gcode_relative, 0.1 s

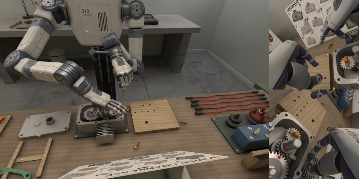R 566 6 127, 18 -6 -98, 2 100 -6, 57, tips 15 30 125, 21 51 123, 4 153 102, -17 145 97, -38 123 85. L 455 103 177, 18 7 -98, -93 -32 -19, 9, tips 15 -30 124, 15 -64 125, 6 -44 74, -10 -40 66, -21 -39 59. Base. Camera 991 64 604, -76 14 -63, 16 99 3

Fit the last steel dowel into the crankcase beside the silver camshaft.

T1 G91 G1 X1.4 Y-7.4 Z-4.4 A0.0 B0.0 C0.0 S41.9
T2 G91 G1 X0.0 Y0.0 Z0.0 A0.0 B-0.1 C-0.4 S8.7
